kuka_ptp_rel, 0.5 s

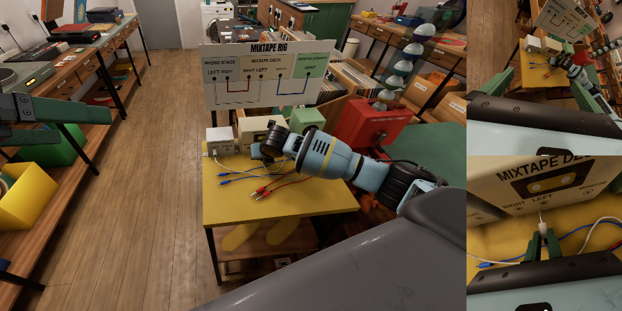R joints 64 44 -59 91 34 -70 57, 601 -319 866, 52 -13 -84, -23 -97 0, 14. L joints 87 40 -33 135 -103 86 63, 408 97 1249, 53 -64 -56, -48 -77 42, 110. Torso joints 478. Base. Camera 139 -29 1402, 67 -25 -70, -35 -94 0

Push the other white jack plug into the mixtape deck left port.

R: PTP_REL {A1 -0.40, A2 1.41, A3 0.69, A4 0.94, A5 0.00, A6 0.76, A7 0.13}
R: GRIP(0.0)
